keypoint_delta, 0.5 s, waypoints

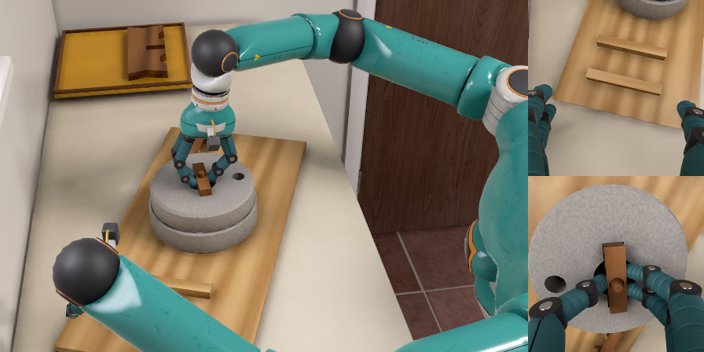R -107 769 1010, -13 99 -1, -96 -13 -23, 15, tips 0 -16 145, 12 16 146, -12 16 146. L -189 753 698, 0 82 57, 100 1 -1, 126, tips 0 75 145, 12 -75 147, -12 -74 147. Base. Camera 878, 0 61 79, 100 0 0

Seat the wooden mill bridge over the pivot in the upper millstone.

R500498500504501500496500498t500498500i500502500m500502500 L499501499501498502501500503t500500500i500500500m500500500 B500500500
